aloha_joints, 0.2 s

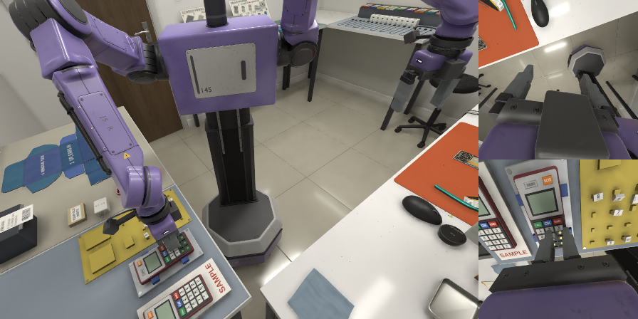R joints 130 11 18 100 133 44 83, 509 -186 42, 0 0 -100, -88 -48 0, 20. L joints 157 -14 -53 117 51 -74 -43, 350 472 255, 0 0 -100, 0 -100 0, 94. Torso joints 777. Base. Camera 807 -7 559, -74 3 -67, 11 99 -7
[2.737, -0.239, -0.922, 2.035, 0.885, -1.291, -0.755, 1.00, 2.264, 0.196, 0.316, 1.737, 2.317, 0.770, 1.441, 0.21, 0.777, 0.000, 0.000, 0.000]

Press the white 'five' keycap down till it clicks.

[2.742, -0.240, -0.926, 2.040, 0.883, -1.291, -0.760, 1.00, 2.368, 0.214, 0.299, 1.891, 2.310, 0.723, 1.499, 0.21, 0.777, 0.000, 0.000, -0.001]
